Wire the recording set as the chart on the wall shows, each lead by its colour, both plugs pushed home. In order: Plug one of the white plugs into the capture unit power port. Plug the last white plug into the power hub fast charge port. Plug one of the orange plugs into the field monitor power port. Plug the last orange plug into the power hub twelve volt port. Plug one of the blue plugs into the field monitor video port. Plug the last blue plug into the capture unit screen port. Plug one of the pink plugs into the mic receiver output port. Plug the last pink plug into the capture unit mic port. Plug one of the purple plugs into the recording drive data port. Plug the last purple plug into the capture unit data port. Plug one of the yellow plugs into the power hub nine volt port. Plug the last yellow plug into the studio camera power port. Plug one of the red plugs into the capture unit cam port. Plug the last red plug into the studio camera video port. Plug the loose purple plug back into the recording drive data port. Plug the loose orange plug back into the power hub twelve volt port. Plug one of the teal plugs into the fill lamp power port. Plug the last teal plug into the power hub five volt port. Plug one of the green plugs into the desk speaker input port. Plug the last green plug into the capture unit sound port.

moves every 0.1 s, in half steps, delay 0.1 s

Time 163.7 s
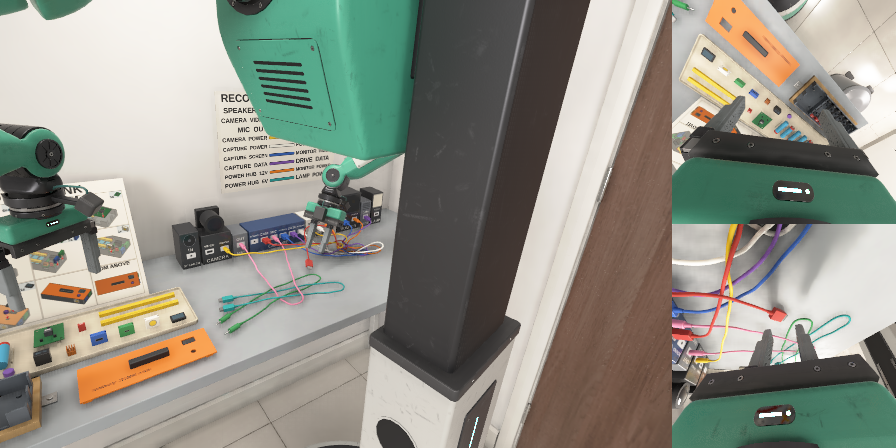C522 R490623494477590462591507459034e581520513 L397587378500600500463500407110e389509288

R493502498511464504500
R493504498510464505500
R494504500511464507500
R494502500509464508500
R496502498509462508500e477498507
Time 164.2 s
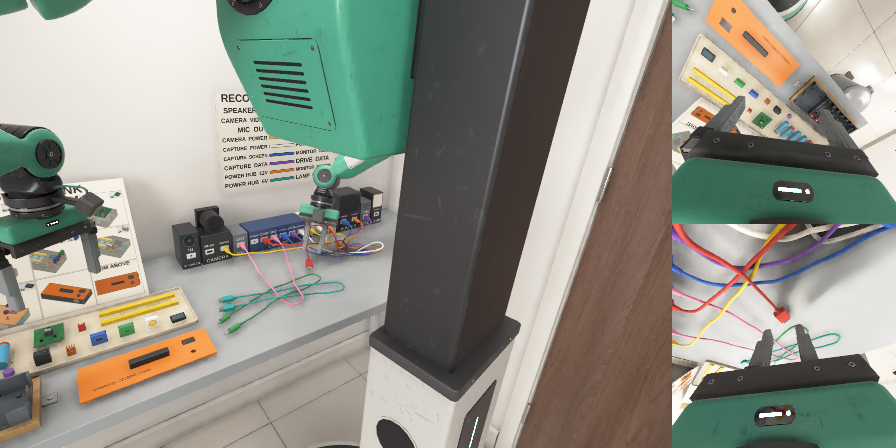C522 R488624493485592465599514494034e575521514 L397587378500600500463500407110e389509288

R496502498509464508500
R493502501508464509500
R494504500506466508500
R497500500504480505500
R500498500501494502500
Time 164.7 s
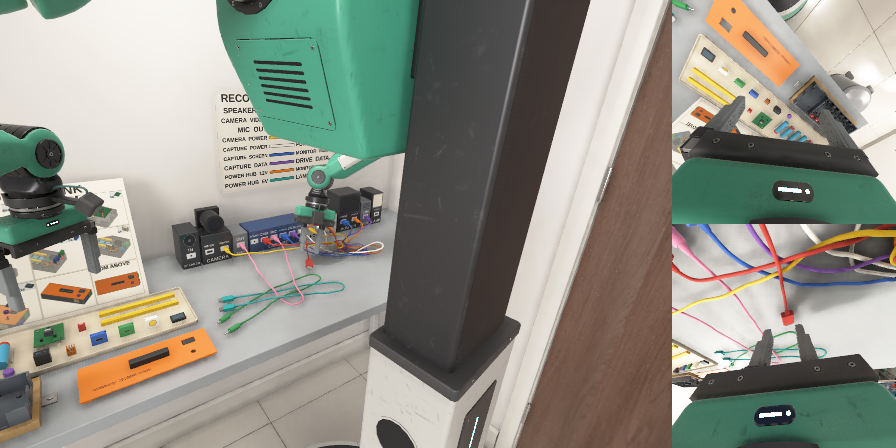C522 R487625493489594467594520527034e570521515 L397587378500600500463500407110e389509288

hold
hold
R504520499503504503500
R504540499504508507500
R503542497504506507500
R502530499
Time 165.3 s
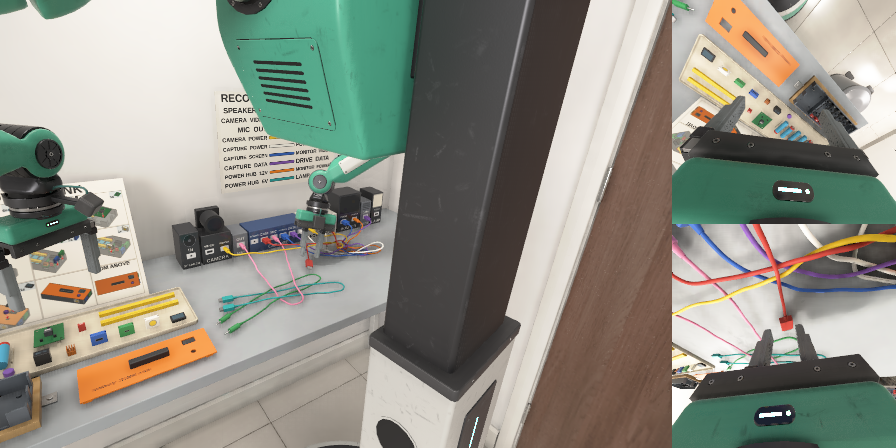C522 R487629494486594469594522526034e570523513 L397587378500600500463500407110e389509288

R502516499
hold
hold
R503498500500500500466
hold
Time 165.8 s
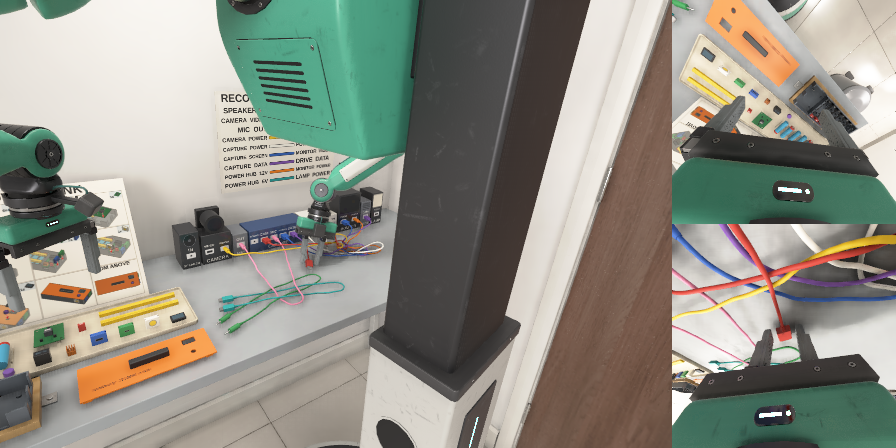C522 R487634493484594470594524525034e570526512 L397587378500600500463500407110e389509288

hold
hold
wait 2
R500480503
R498460504500502500500
R497454503499514498500
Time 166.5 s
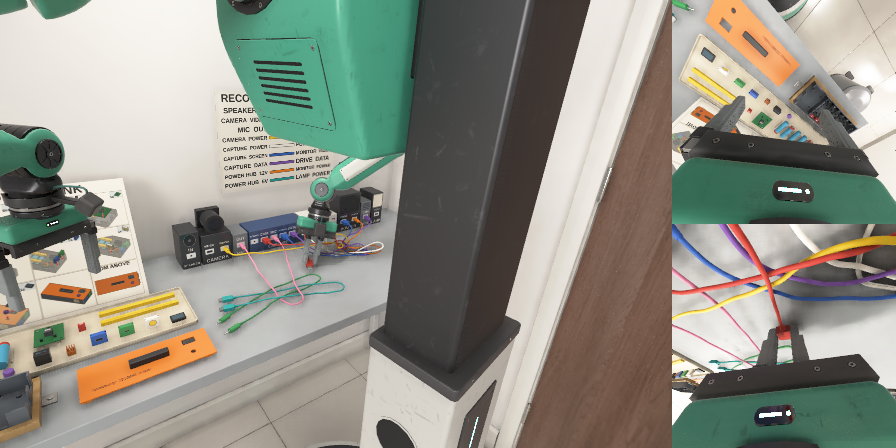C522 R487632494484594470594524525019e570525512 L397587378500600500463500407110e389509288

R493460498497526497500
R489464496497532497500
R485468495497536497500
R481474493496536498500e501494504
R475478490496536498500
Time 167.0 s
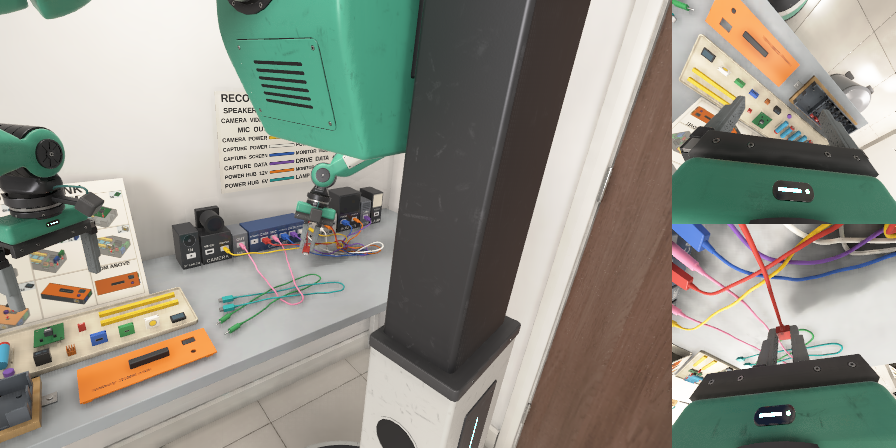C522 R484622494480594473598522502019e574521514 L397587378500600500463500407110e389509288

R471482488496536498500
R470488483495538497500
R470494483496538498500
R470496483496536498500
R470498483496536498500
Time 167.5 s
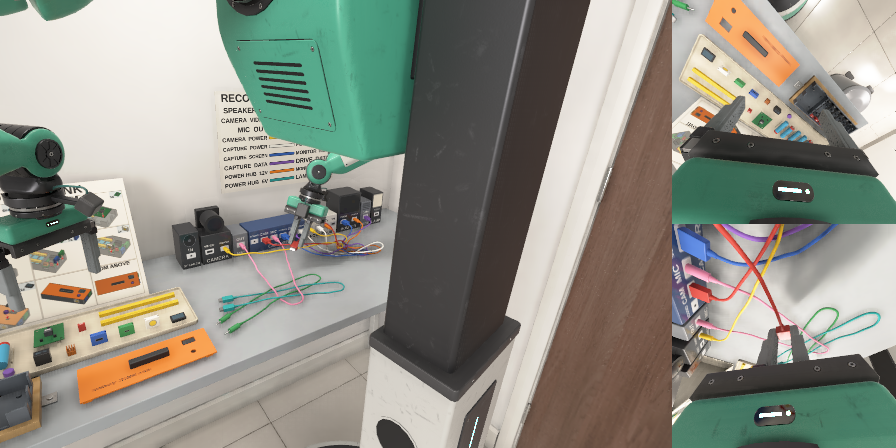C522 R476618491473593477592519467019e573523513 L397587378500600500463500407110e389509287

R470498486496536498500
R471498485496536501500
R471498485496536501500
R471498485496536501500
R469498485496538501500
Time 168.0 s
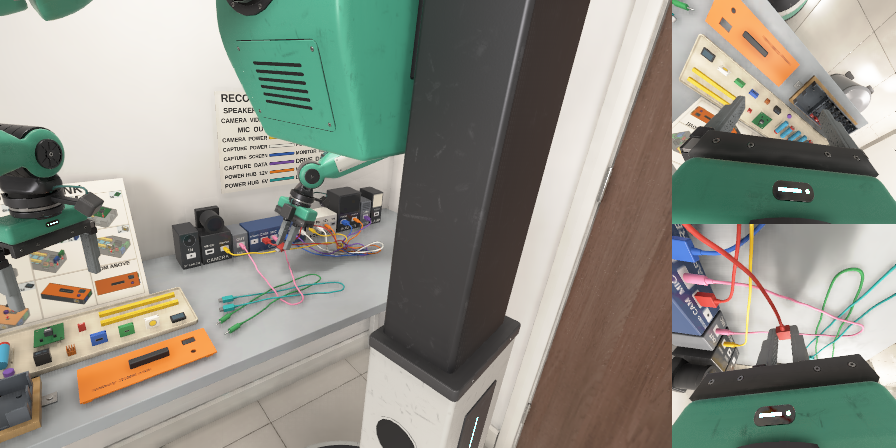C522 R468618487467593483576516436019e570529510 L397587378500600500463500407110e389509287

R470498486496538501500
R470498486496536501500
R470498489496536501500
R470498489496536501500
R471498491496536501500
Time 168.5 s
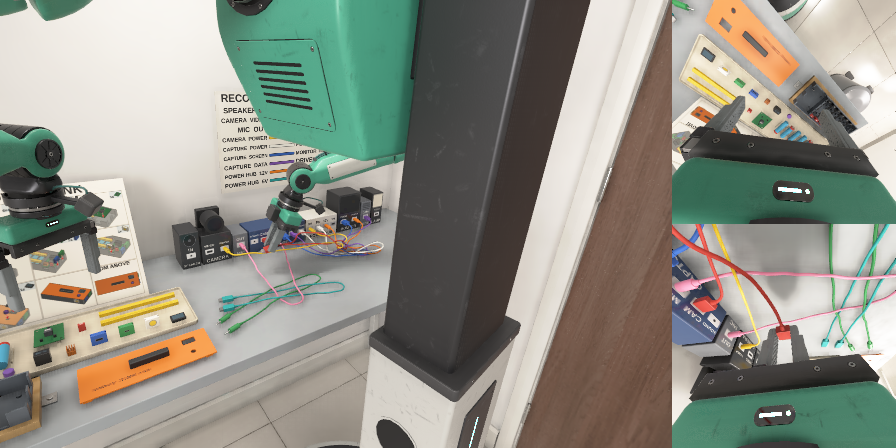C522 R459618483461592492548512413019e567537504 L397587378500600500463500407110e389509287

R469498492497536503500
R469498492497536503500
R468496493497538503500
R469498495497538503500e474528472
R469498498498536504500
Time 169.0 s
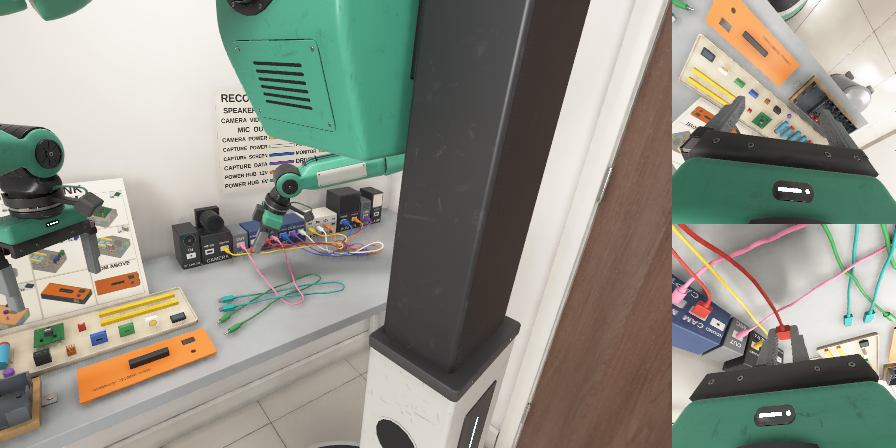C522 R450617481459591502515509402019e562546496 L397587378500600500463500407110e389510287

R469498498497536505500
R471498496497536505500
R471496496498536504500
R469496495498536504500
R468496496500536506500
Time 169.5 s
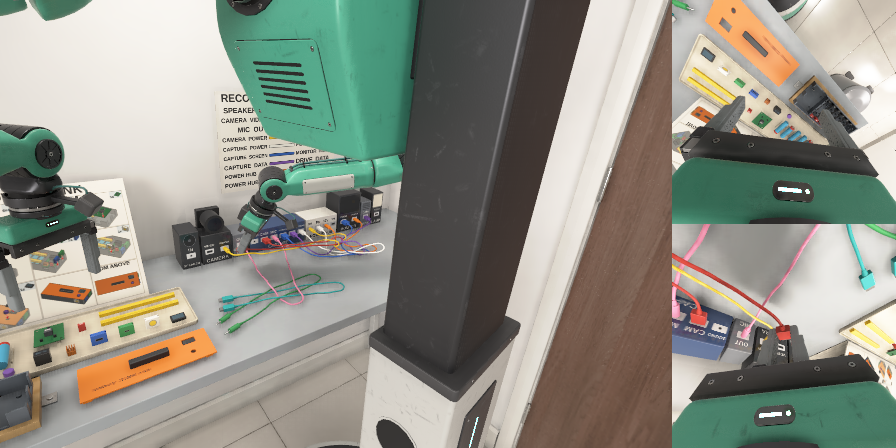C522 R441617480458590514480506402019e555554487 L397587378500600500463500407110e389510288

R468498496500538506500
R468496496500538506500
R469498495500536506500
R469500498500536506500e458516463
R470504499500536506500e455512465
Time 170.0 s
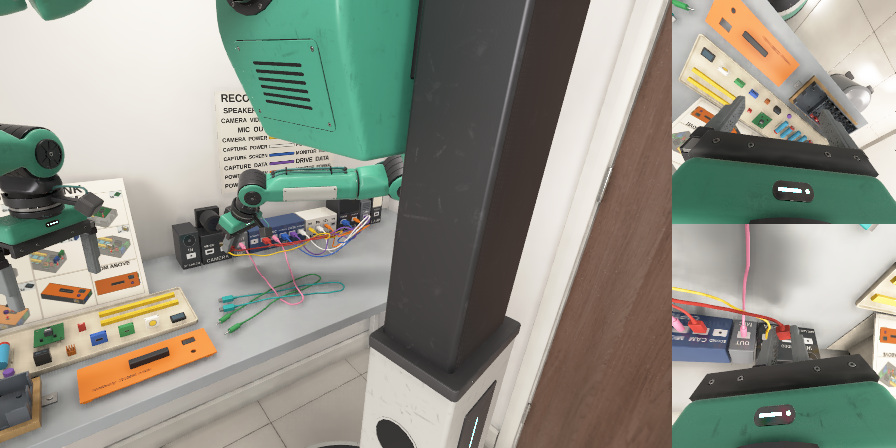C522 R432617480462588527447503415019e546561475 L397587378500600500463500407110e389509288

R470506502500536506500
R473512505500534506500
R471520509501530504500
R472526513501522504500
R477528517501512504500
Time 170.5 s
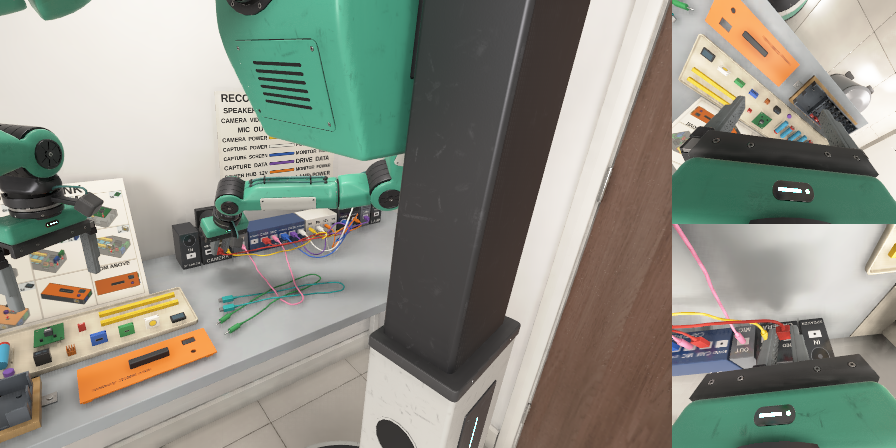C522 R424621481469587539422501437019e534563465 L397587378500600500463500407110e389509288

R485526516
R492514506
hold
hold
hold
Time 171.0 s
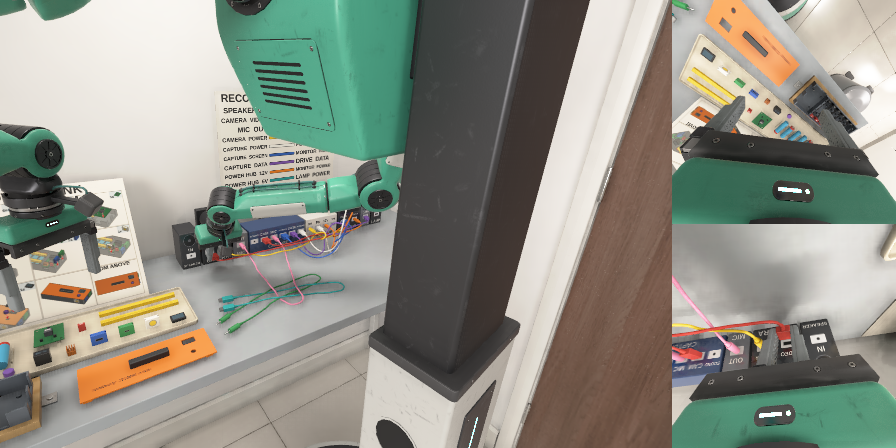C522 R421626484470586541419500442019e529563463 L397587378500600500463500407110e389510288

hold
R500498500
hold
hold
hold
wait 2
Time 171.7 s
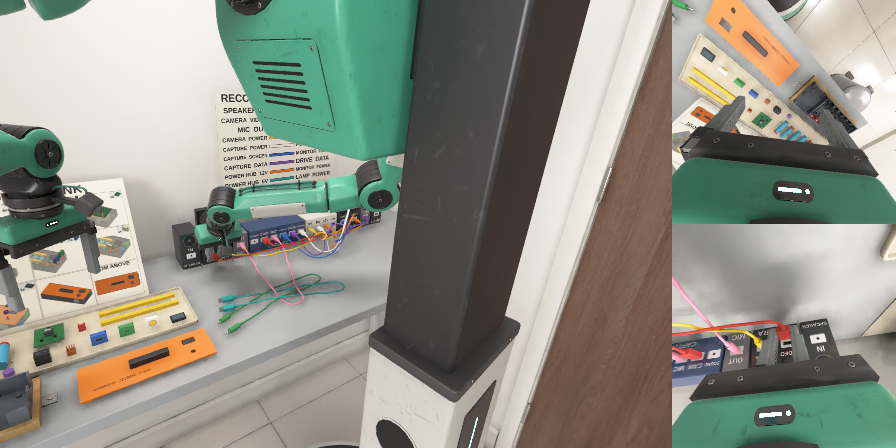C522 R421626484470586541419500442019e529563463 L396587378500600500463500407110e389510288

hold
hold
hold
hold
hold
hold
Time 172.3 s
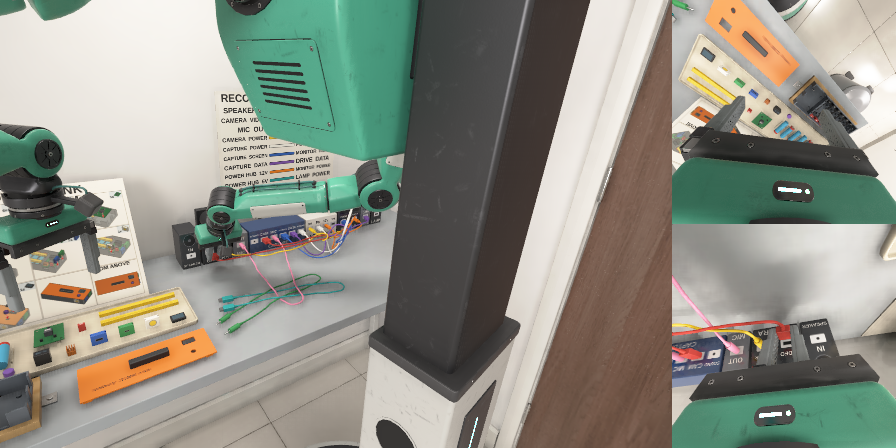C522 R421626484470586541419500442019e529563463 L396587378500600500463500407110e389510288

hold
hold
hold
hold
hold
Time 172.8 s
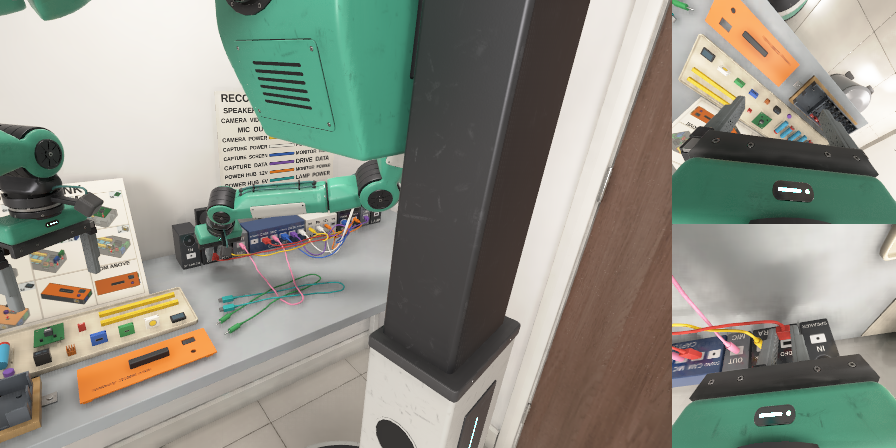C522 R421626484470586541419500442019e529563463 L396587378500600500463500407110e389510288

hold
hold
hold
hold
hold
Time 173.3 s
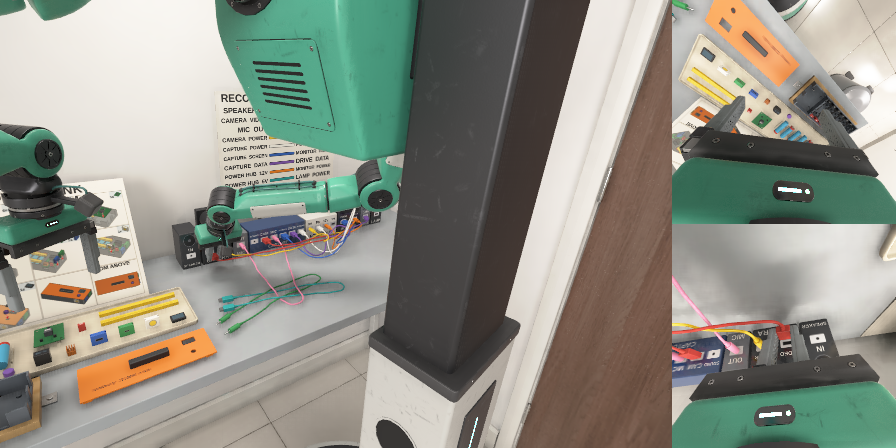C522 R421626484470586541419500441019e529563463 L396587378500600500463500407110e389510288

hold
hold
hold
hold
R498498507
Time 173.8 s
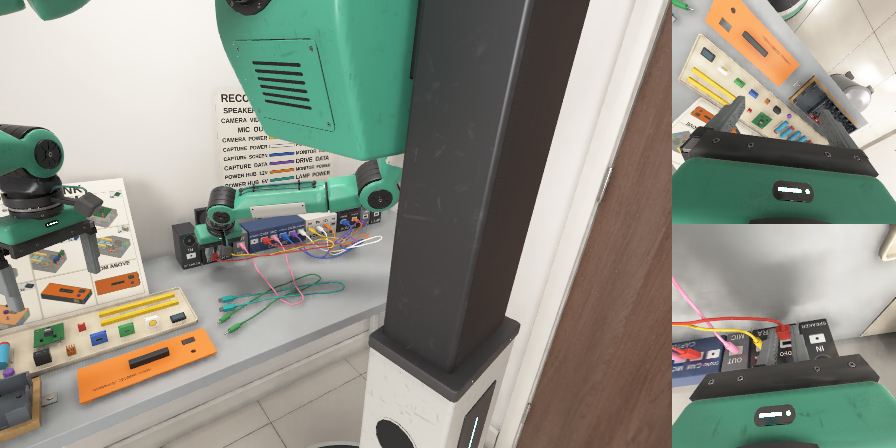C522 R421626484470586541419500441019e529563463 L396587378500600500463500407110e389510288

R492498512
R490496513
R493496511
R495498510
R497500508
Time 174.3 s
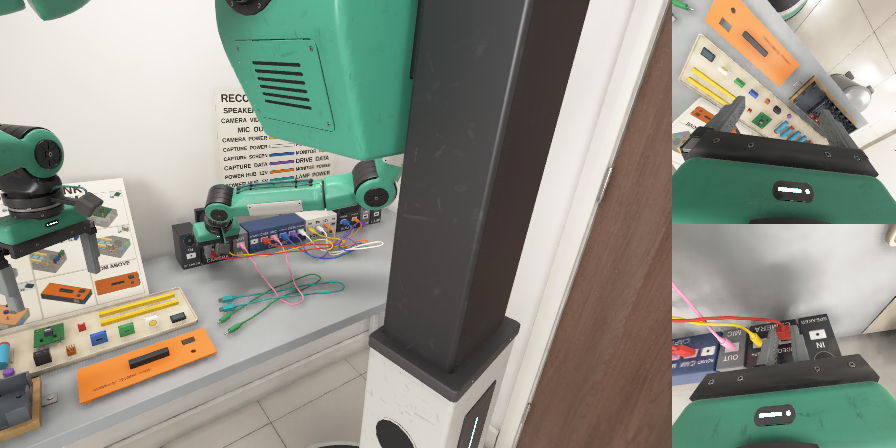C522 R418626487470586541419500441019e527562464 L396587378500600500463500407110e389510288

R497500508
hold
hold
hold
R495500510
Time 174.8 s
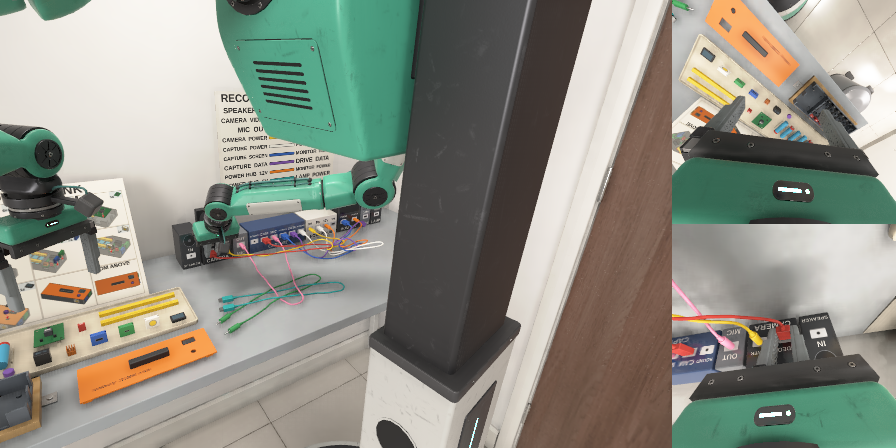C522 R418626488470587541419500441019e526562464 L397587378500600500463500407110e389510288

R492500515
R489500518
R489500518
R490500516
hold
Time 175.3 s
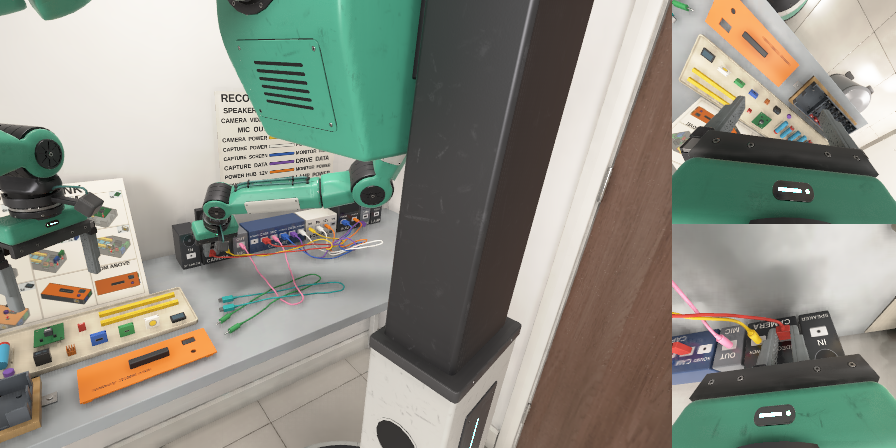C522 R417626489471587540419500441019e525561465 L397587378500600500463500407110e389510288

hold
R495498510
R498498504503500503515
R500498503501500502507
R502494499
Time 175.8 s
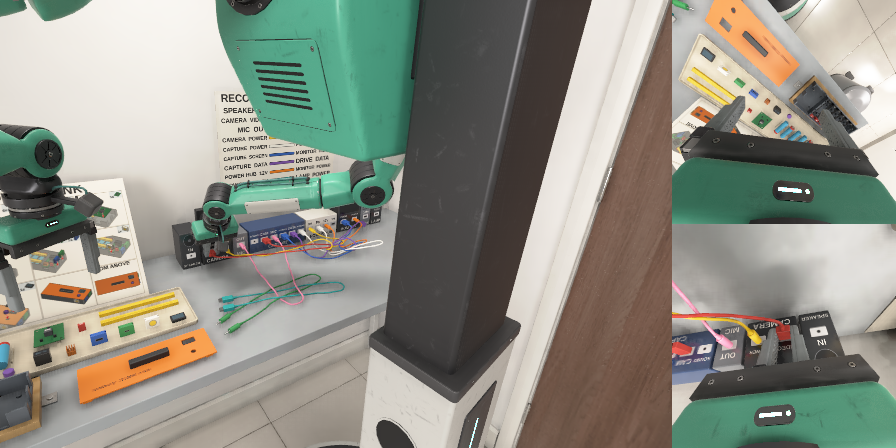C522 R417626489471587540419500442028e525562464 L396587378500600500463500407110e389510288

R509478492e511500509
R518456490
R536444499
R556444510
R576456527
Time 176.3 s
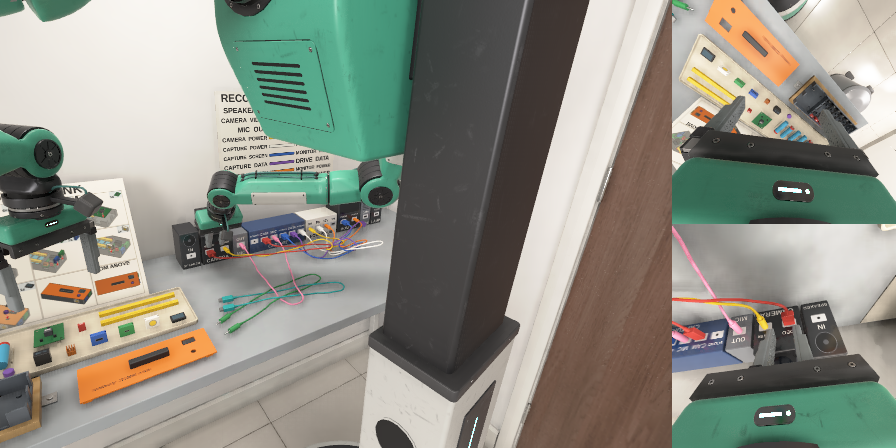C522 R422616488470587540419500441026e530562467 L396587378500600500463500407110e389510288

R586472542
R591484548e585490538
R589490553e585484538
R588496557e583480532
R588498557e581478531
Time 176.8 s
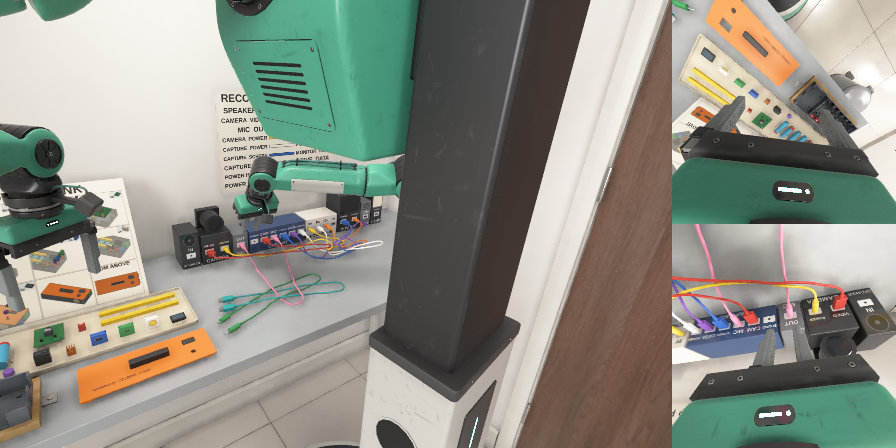C522 R445610501470587540419500441026e553561476 L397587378500600500463500407110e389510288

R588498557
R586498558
R583496558
R585498556
R585498556e572456526
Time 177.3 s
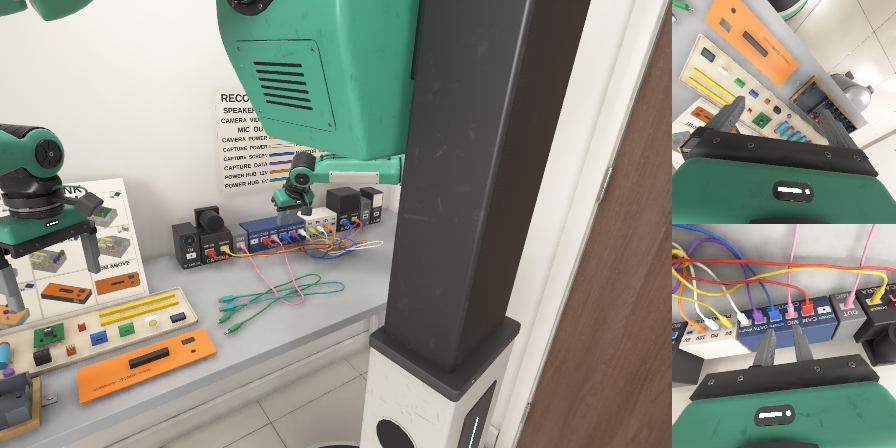C522 R468610517470587540419500441026e575553484 L397587378500600500463500407110e389510287

R585498556e569452525
R579498553e562454521
R571498547
R558498537
R545498528
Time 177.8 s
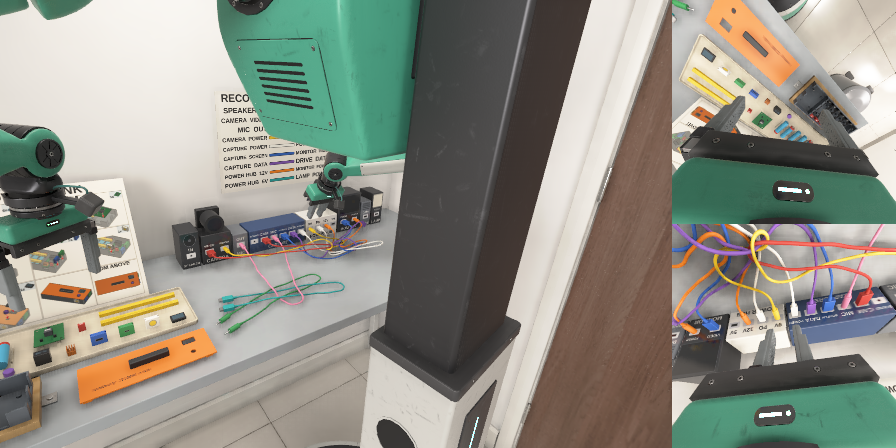C522 R489610531470587540419500441026e593541490 L397587378500600500463500407110e389509288

R526498515
hold
hold
hold
hold
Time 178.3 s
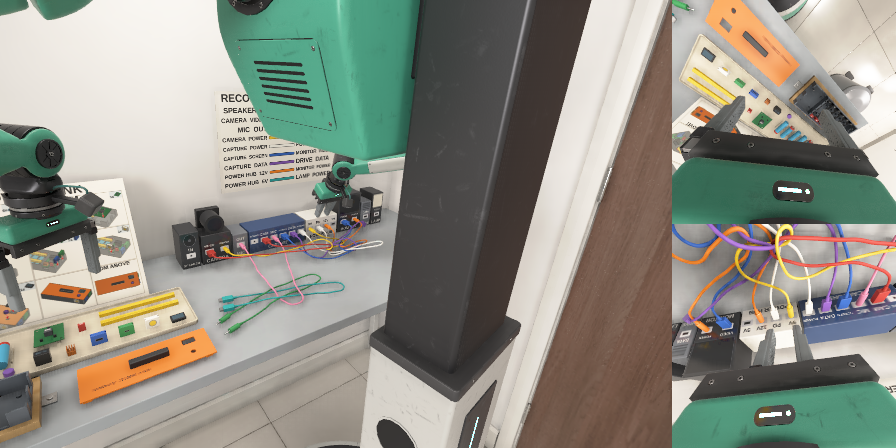C522 R494610534471587540419500441026e597537491 L397587378500600500463500407110e389510288

R523498491
R548498483
R569498476
R578496471
R570496472
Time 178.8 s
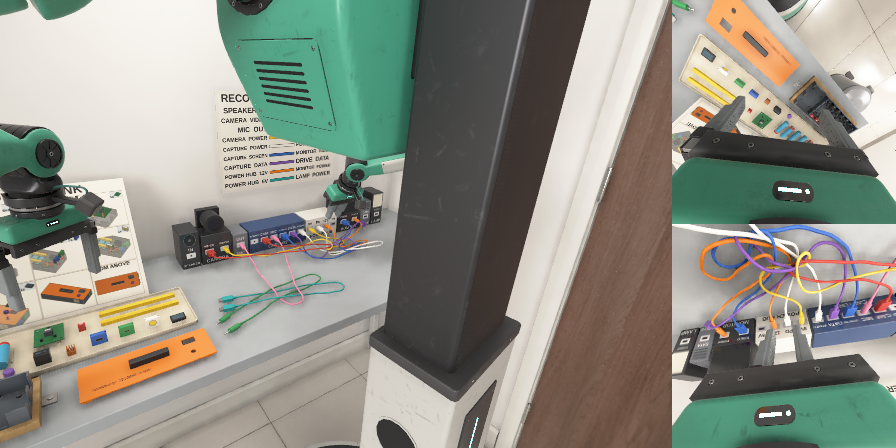C522 R505610530471587540419500441026e605533489 L397587378500600500463500407110e389509288

R553498479
R529500488
hold
hold
hold
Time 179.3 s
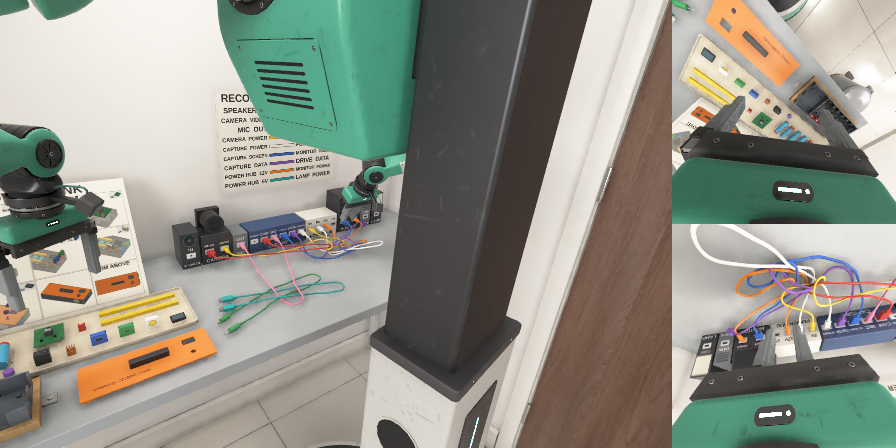C522 R514610527470587540419500441026e614525488 L397587378500600500464500407110e389510288

R506504492500486500492
R508510485500470500500
R510512484500466500500
R509512482499466498500
R509512482499466498500
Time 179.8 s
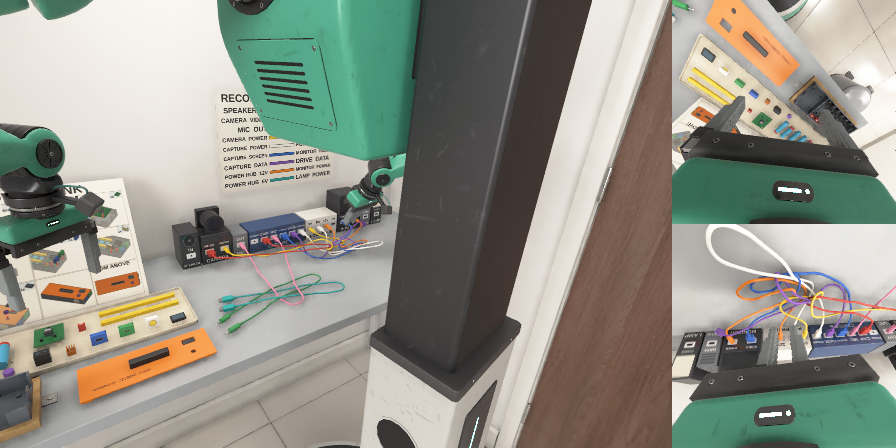C522 R516612524463587534433500426018e616520490 L397587378500600500463500407110e389510288

R507510484499466498500
R505512485499466498500
R505516485499466498500
R504516486497466500500
R505518490499468498500
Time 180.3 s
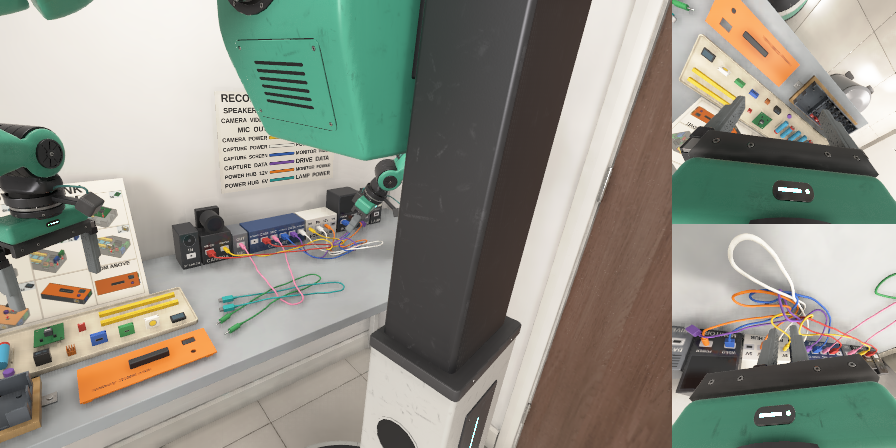C522 R517616520456588519460500408018e615514495 L397587378500600500463500407110e389510288

R505522493500472500500
R503528495500478500500
R502530496500488500500
R500528497
R500516497
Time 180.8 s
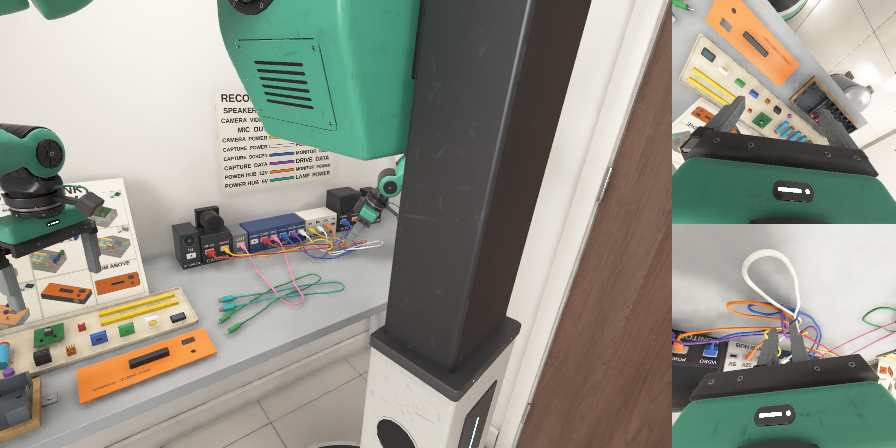C522 R517624519453588510479500402018e612513499 L397587378500600500463500407110e389510288

R502504499
hold
R502498499500500500482
hold
hold
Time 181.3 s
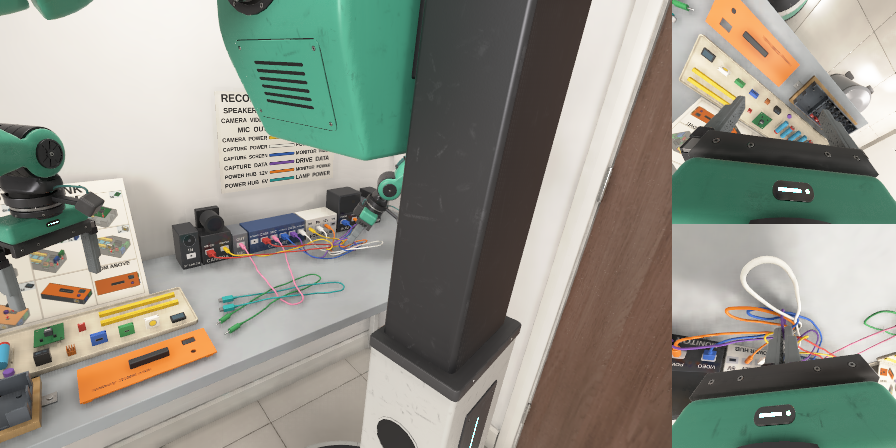C522 R517625519453588510479500402003e611515499 L397587378500600500463500407110e389510288

hold
R500498497
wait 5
R500498497
hold
hold
R496490493500506497500
R492480488499516496500
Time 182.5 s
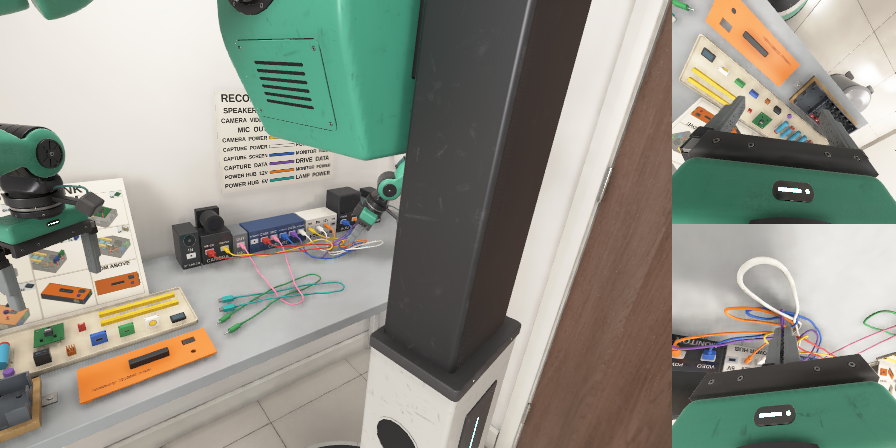C522 R517625519454588510479500402003e611515499 L397587378500600500463500407110e389510288

R494480487498526494500
R494486490496534493500e503520485
R492490491498536491500
R491492489498536491500
R492494488496536493500
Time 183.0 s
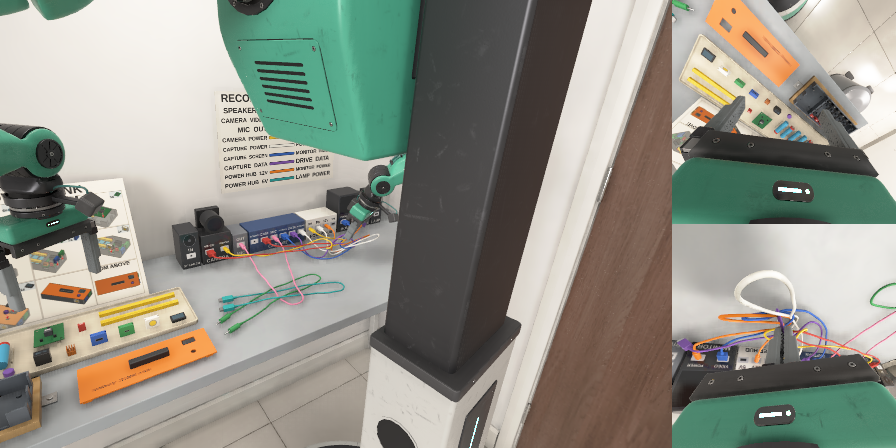C522 R515621516464591519452500412003e612519495 L397587378500600500463500407110e389510288

R492494488495536494500
R492496488495536494500
R490498488495536494500
R490498488495536494500
R490498488495536494500
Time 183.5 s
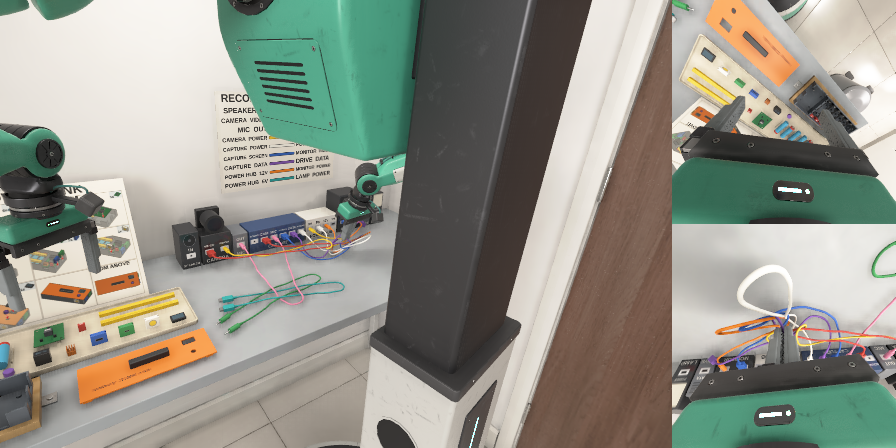C522 R513620513478594525425500434003e609529490 L397587378500600500463500407110e389510288

R488500489493536495500
R487500490492536497500
R486500493493536498500
R488500495495536497500
R486500496492536497500
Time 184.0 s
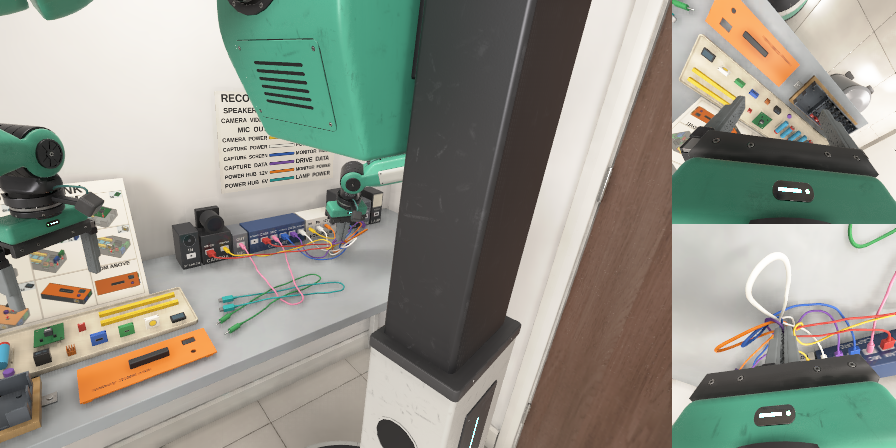C522 R509621510490597524407499464003e603538485 L397587378500600500463500407110e389510288

R485500495490536498500
R486500496493536498500e469526492
R487500498493536498500
R486500496493536501500
R486502496491536502500
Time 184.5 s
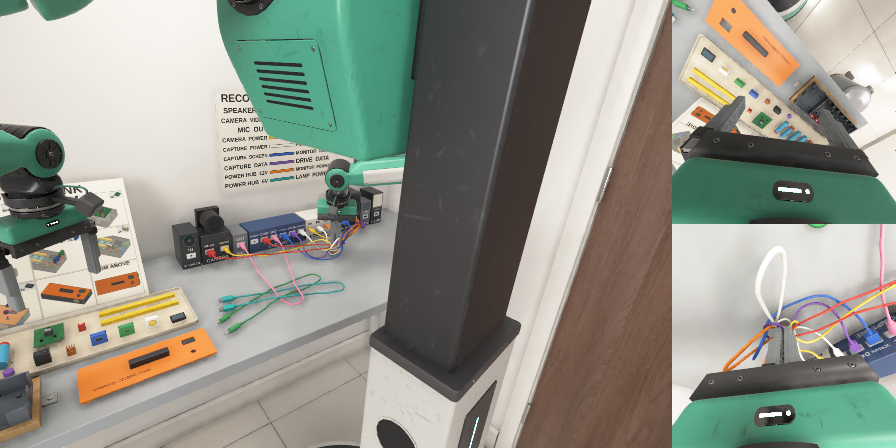C522 R505621510499598518400500498003e595546481 L397587378500600500463500407110e389510288

R487502498491536502500
R486500499493536501500
R486502496493534501500
R486502496493532504500
R493500498494522502500
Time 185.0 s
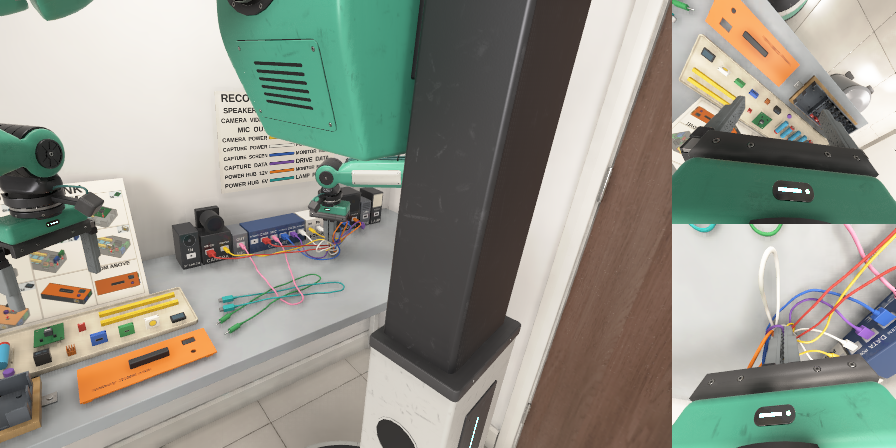C522 R501622509503599510405499531003e588553477 L397587378500600500463500407110e389510288

hold
R500498500
hold
R502498499501500502515
R502500499501500502511
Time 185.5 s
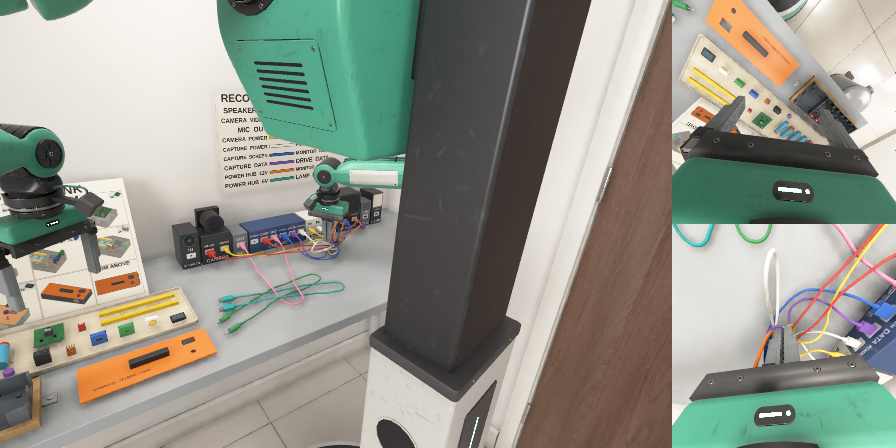C522 R500622509503600508407500538003e586554475 L397587378500600500463500407110e389510288

hold
hold
R500494500
R500474500
R504454502
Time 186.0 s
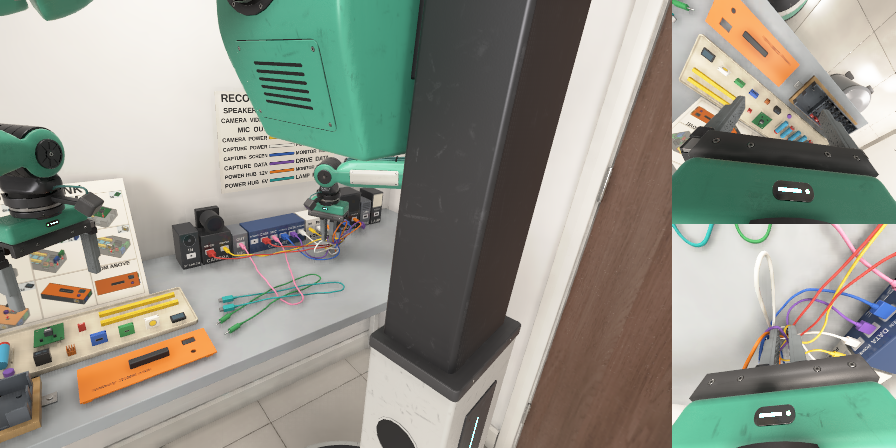C522 R500621509502600508407499537014e587554475 L397587378500600500463500407110e389510288

R523442520511502501500
R542442543522506505504e550466515
R563462565529508507500e564458511
R576486577531508508500e568458503
R581500583532508507500e564460495
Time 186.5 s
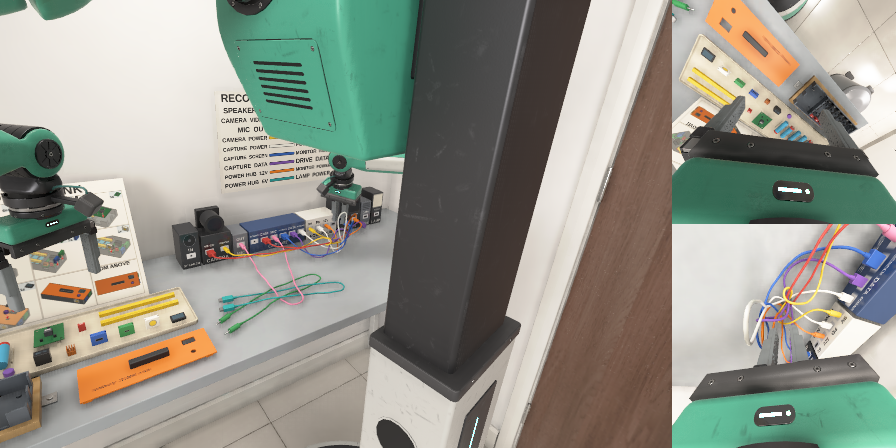C522 R510608520499597525409489541018e597547478 L397587378500600500463500407110e389509288

R580506584532508507500e556464492
R576512580531508505500e545470488
R571514571529508504500e535480486
R559512560524506503500e525488486
R543510545518504503500e515494490
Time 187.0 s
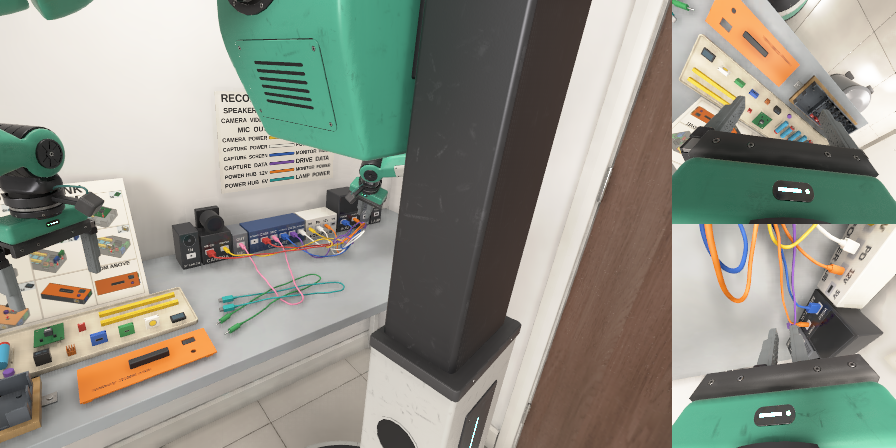C522 R530611542497586551413472542018e612538476 L397587378500600500463500407110e389510288

R525504523511504501500
hold
hold
hold
R494492490496486498500
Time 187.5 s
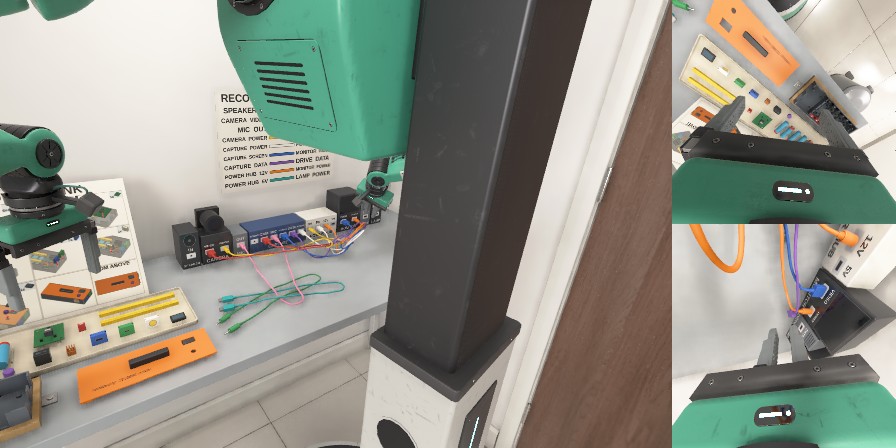C522 R534612547498582557415469542018e614537474 L397587378500600500463500407110e389510288

R486484480492470497500
R483478477490464498500
R482478476489466496500
R482480476490466495500
R482482476492466494500
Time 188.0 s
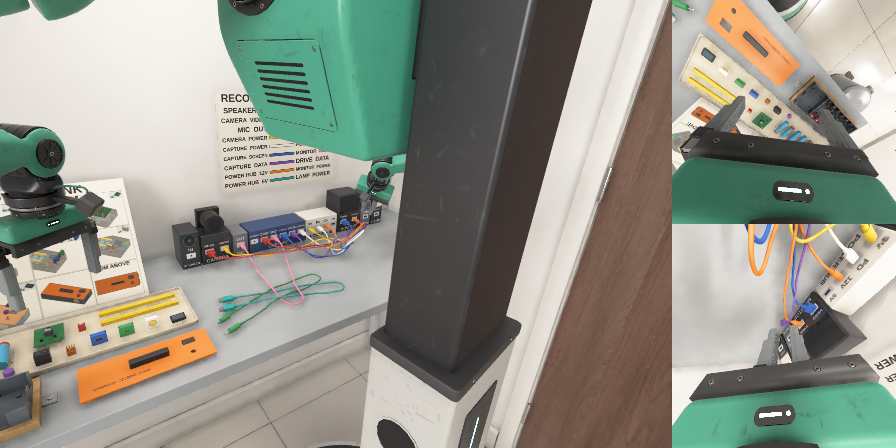C522 R530608542486587548405475519018e618528480 L397587378500600500463500407110e389510288

R482484473492466494500
R482486473492466494500
R481488472492466494500
R478490471494466492500e493474529
R478492471494466492500
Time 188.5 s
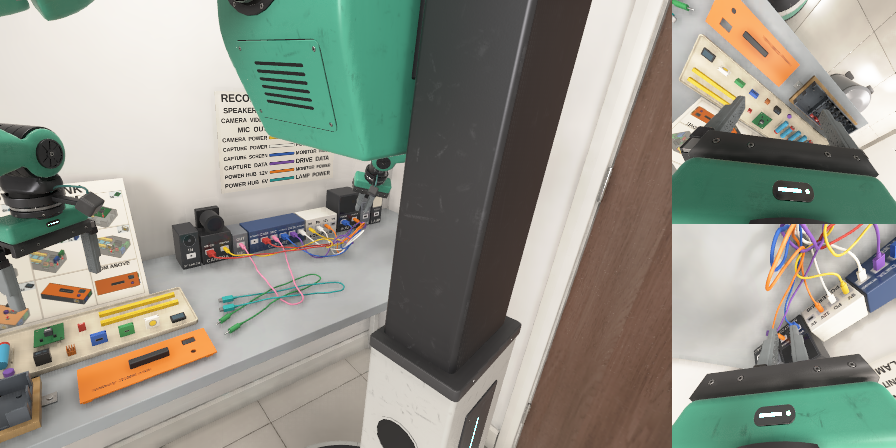C522 R525604534478591536402481488018e619519488 L397587378500600500463500407110e389510288

R480492470494466492500
R481494469495466491500
R480496470495466491500
R480498470495466491500
R481500469497466490500
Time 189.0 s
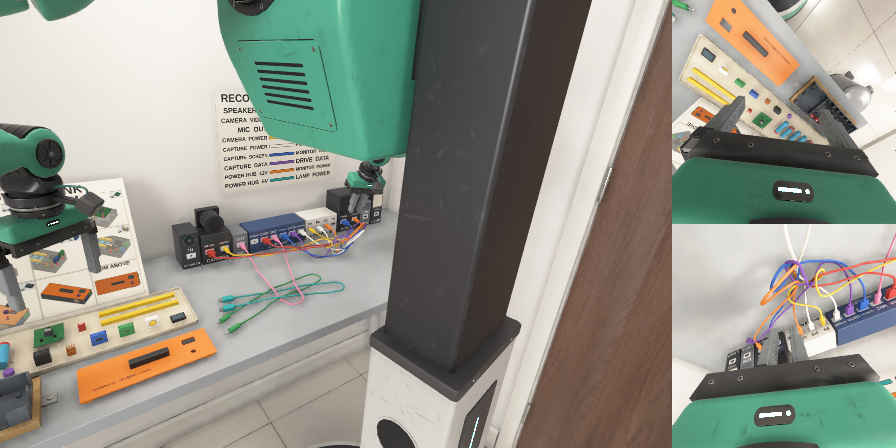C522 R519603526476594524410488458018e616515494 L397587378500600500463500407110e389510288

R480500467498466488500
R480498467499466490500
R480498467498466491500
R480500467499466490500
R480500467499466490500
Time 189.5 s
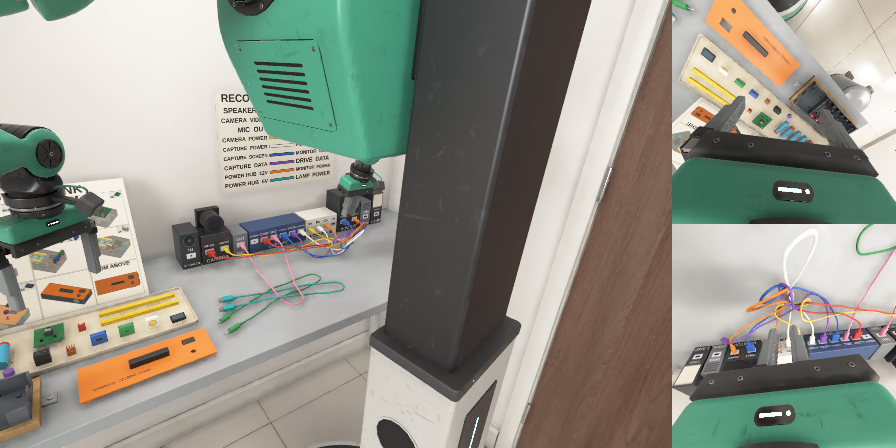C522 R513604518480597515428496431018e612518496 L397587378500600500463500407110e389510288

R483500470499468490500
R490500482500482494500
hold
R502498499500500500500
hold
R500498503501500502504
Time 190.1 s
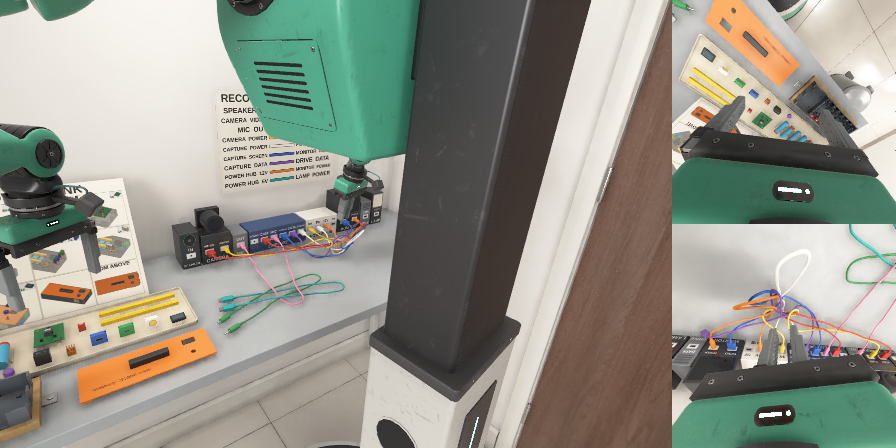C522 R510604513483598512441500419018e608521497 L397587378500600500463500407110e389510288

R494500518504504505500
R488500539506510508500
R482500562509516511500
R477504578513520515500
R475514585514522517500
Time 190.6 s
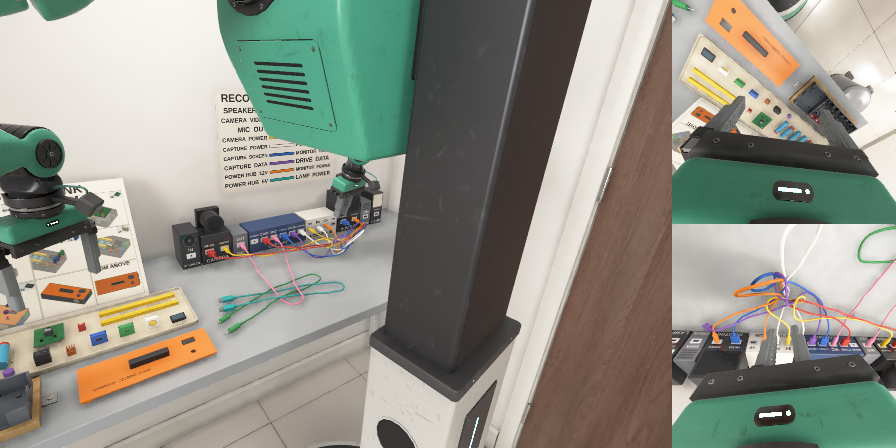C522 R508604521479596518436500423022e607522497 L397587378500600500463500407110e389510288

R476524583516522515503
R482534571517520514500
R489542554516518513496
R494540536512514508500
R498532523508510506500
